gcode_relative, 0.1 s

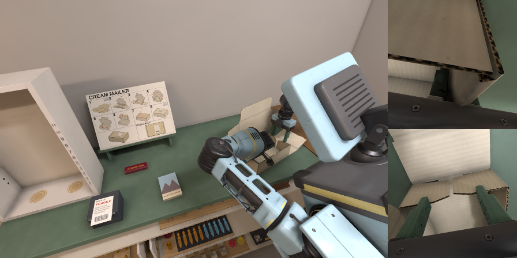R 534 -184 86, -2 9 -100, -100 -7 1, 68. L 529 51 23, 40 8 -91, -7 100 5, 13. Base. Camera 8 561 753, 74 -34 -58, -47 -88 -8

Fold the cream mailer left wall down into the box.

T1 G91 G1 X0.0 Y0.0 Z0.0 A0.0 B0.0 C0.0 S68.4
T2 G91 G1 X-0.3 Y-0.5 Z0.0 A0.1 B-0.2 C0.1 S9.5
